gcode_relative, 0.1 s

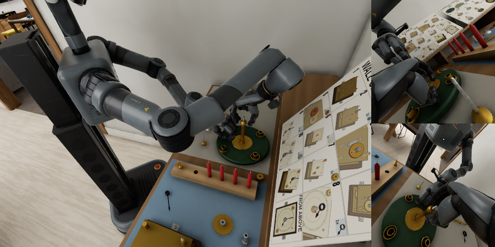R 504 -376 135, 0 1 -100, -57 82 1, 29, tips 16 24 124, 26 70 124, 6 69 125, -13 40 67. L 461 -354 37, 23 -52 -82, -34 75 -57, 4, tips 18 -31 105, 25 -61 109, 6 -44 75, -13 -40 67. Base. Camera 165 -822 629, 20 73 -66, 92 -38 -14

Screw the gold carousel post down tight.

T1 G91 G1 X0.0 Y0.0 Z0.0 A0.0 B-0.1 C0.1 S29.7
T2 G91 G1 X0.0 Y0.0 Z0.0 A0.0 B0.0 C0.0 S14.8
